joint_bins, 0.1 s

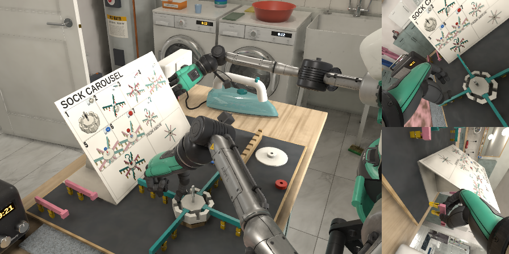R joints 86 30 -62 38 114 -53 -124, 783 -228 102, 79 6 -61, -8 100 -1, 3, tips 16 37 124, 23 55 125, 6 54 125, -10 40 58, -21 40 53. L joints 119 76 -101 124 71 -69 50, 493 255 133, 1 -1 -100, -100 3 -1, 25, tips 14 -27 124, 24 -67 126, 6 -67 126, -10 -40 66, -21 -39 60. Torso joints 220. Base. Camera 184 739 648, 40 -75 -52, -88 -47 0

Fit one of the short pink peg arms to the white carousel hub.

128 131 128 133 127 127 131 0 128 128 128 128 128 128 128 128 128 128 129 127 128 128 127 128 128 128 128 128 128 128 66 128 128 128 128 128 128 128 128 128 128 128 128 128 128 128 128 128 128 128
